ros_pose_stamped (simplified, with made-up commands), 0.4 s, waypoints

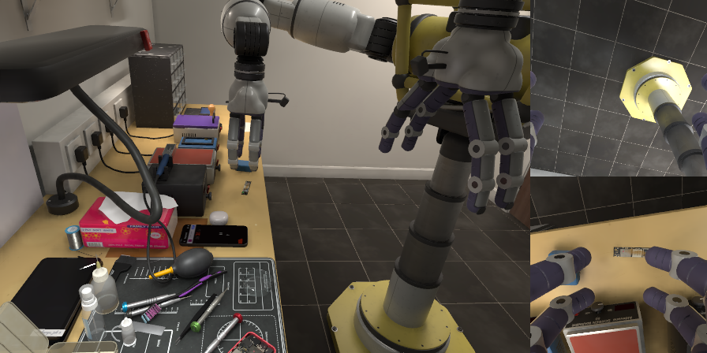R 587 -331 87, 2 1 -100, 61 80 2, 66, tips 30 -46 234, 29 46 234, -29 46 234, -29 -46 234. L 492 194 264, 0 0 -100, -26 -96 0, 202, tips 29 117 235, 29 -117 234, -29 -117 234, -29 117 234. Camera 1090 491 521, -51 -73 -46, -83 55 6
right_pose: {position: {x: 0.5872, y: -0.3312, z: 0.0869}, orientation: {x: 0.319, y: 0.948, z: 0.010, w: 0.006}}
right_gripper: {position: 0.0664}
right_thumb: {thumb_x: 0.0298, thumb_y: -0.0460, thumb_z: 0.2342}
right_index: {index_x: 0.0295, index_y: 0.0459, index_z: 0.2343}
right_middle: {middle_x: -0.0295, middle_y: 0.0462, middle_z: 0.2341}
right_ring: {ring_x: -0.0295, ring_y: -0.0462, ring_z: 0.2340}
left_pose: {position: {x: 0.4922, y: 0.1944, z: 0.2636}, orientation: {x: 0.991, y: -0.132, z: 0.001, w: 0.002}}
left_gripper: {position: 0.2017}
left_thumb: {thumb_x: 0.0295, thumb_y: 0.1169, thumb_z: 0.2345}
left_index: {index_x: 0.0295, index_y: -0.1169, index_z: 0.2345}
left_middle: {middle_x: -0.0295, middle_y: -0.1169, middle_z: 0.2345}
left_ring: {ring_x: -0.0295, ring_y: 0.1169, ring_z: 0.2345}

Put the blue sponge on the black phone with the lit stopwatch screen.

right_pose: {position: {x: 0.5455, y: -0.4070, z: 0.0597}, orientation: {x: 0.329, y: 0.944, z: 0.003, w: -0.001}}
right_thumb: {thumb_x: 0.0299, thumb_y: -0.0460, thumb_z: 0.2342}
right_middle: {middle_x: -0.0295, middle_y: 0.0460, middle_z: 0.2341}
right_ring: {ring_x: -0.0295, ring_y: -0.0460, ring_z: 0.2340}
left_pose: {position: {x: 0.4924, y: 0.1946, z: 0.2634}, orientation: {x: 0.991, y: -0.132, z: 0.000, w: 0.000}}
